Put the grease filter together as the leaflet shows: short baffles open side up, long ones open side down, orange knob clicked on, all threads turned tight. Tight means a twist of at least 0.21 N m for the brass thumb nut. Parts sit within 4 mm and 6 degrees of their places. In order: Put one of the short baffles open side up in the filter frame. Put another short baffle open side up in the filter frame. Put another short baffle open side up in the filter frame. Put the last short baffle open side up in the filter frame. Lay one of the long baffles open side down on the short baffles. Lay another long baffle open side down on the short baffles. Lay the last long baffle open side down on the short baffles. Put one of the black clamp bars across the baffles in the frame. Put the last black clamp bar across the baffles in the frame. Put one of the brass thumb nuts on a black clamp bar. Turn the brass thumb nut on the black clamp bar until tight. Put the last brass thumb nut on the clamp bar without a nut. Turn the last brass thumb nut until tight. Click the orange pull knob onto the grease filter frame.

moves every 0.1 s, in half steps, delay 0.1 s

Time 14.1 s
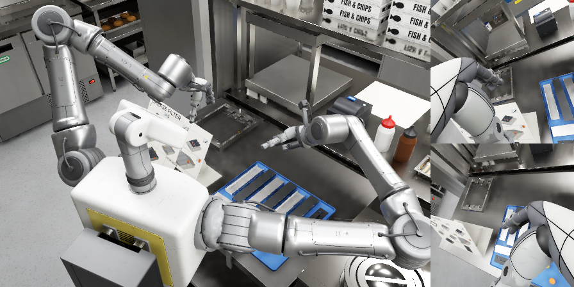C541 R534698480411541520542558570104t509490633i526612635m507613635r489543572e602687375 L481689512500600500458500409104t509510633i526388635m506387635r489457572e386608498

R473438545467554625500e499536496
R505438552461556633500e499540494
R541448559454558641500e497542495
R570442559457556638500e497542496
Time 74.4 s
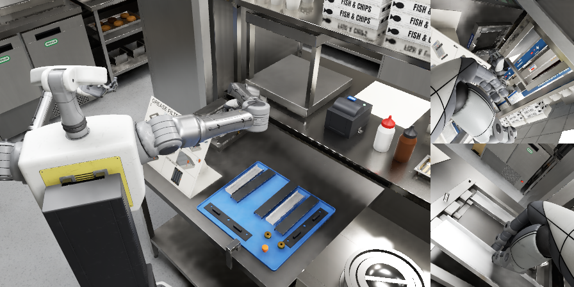C541 R507794633500600500429500570000t517544634i526558636m507557635r489546560e528714534 L372716621577437511439422487050t513483634i526416635m507416635r489456571e304748524

R498526492496488501500t499514495
R498526492494488501500t499514495
R499524494496492501500t499514495
R499518496t498514495
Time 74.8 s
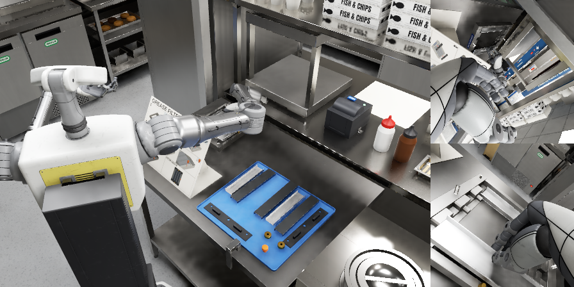C541 R507800632499600497423501564000t517544634i526558636m507557635r489546560e524719537 L372716621577437511439422487050t513483634i526416635m507416635r489456571e304748524

R499516496t498514495
R497516496t498514495
R497516496t498514495
R499514496t498514495
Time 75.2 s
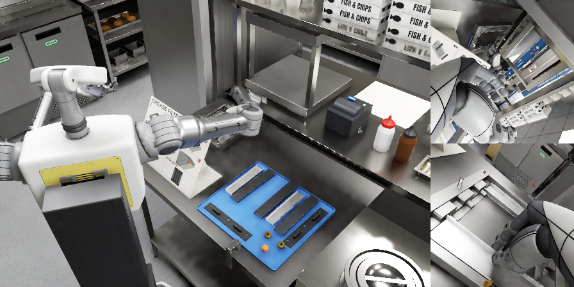C541 R507805632499600497423501563000t517544634i526558636m507557635r489546560e521722538 L372716621577437511439422487050t513483634i526416635m507416635r489456571e304748524

R499508496t498514495
Rt498514495
Rt498514495
Rt498514495
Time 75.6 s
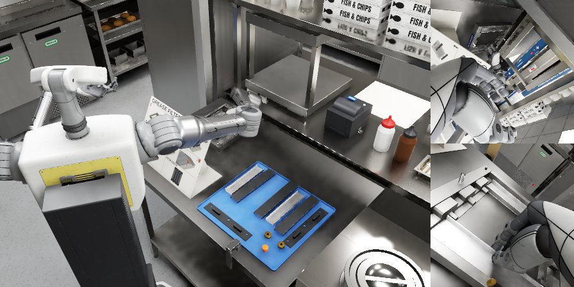C541 R507807632499600497423501563000t517544634i526558636m507557635r489546560e520723539 L372716621577437511439422487050t513483634i526416635m507416635r489456571e304748524

Rt498511496i499496498m499495497
Rt499504498i500499499m500498499
R498494498t500499500i500501500m500501500
hold
R499492496i500501500m500501500
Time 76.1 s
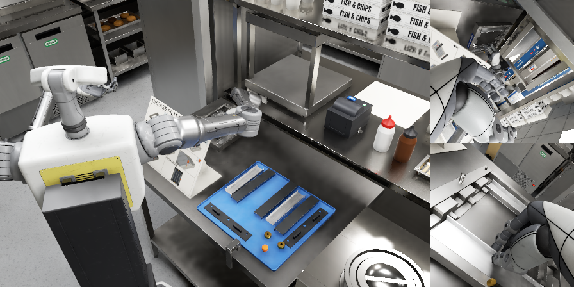C541 R507807632499600497423501563000t517543634i526559635m507557635r489546560e520723539 L372716621577437511439422487050t513483634i526416635m507416635r489456571e304748524

R498468492t500499500i500501500m500501500
R499438486502502500500t500498500i500503500m500503500
R496414472t499495500i500505500m500506500r500499503e546440466
R491408455t499495500r500499506e551428459
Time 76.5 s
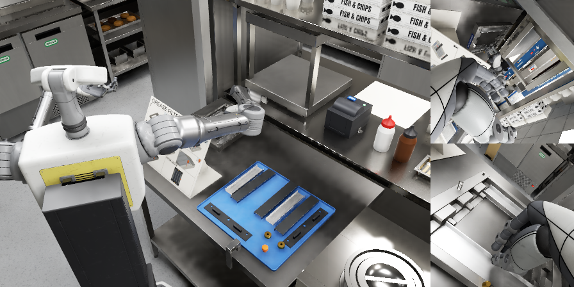C541 R507801631499600497423501564003t517541634i526561636m507559635r489546560e524719536 L372717621577437511439422487050t513483634i526416635m507416635r489456571e304748524

R483424430r500499506e552430444
R483450410500498502500r500499506e550430434
R510470402500504502500r500499505
R543480405500510500500r500499504
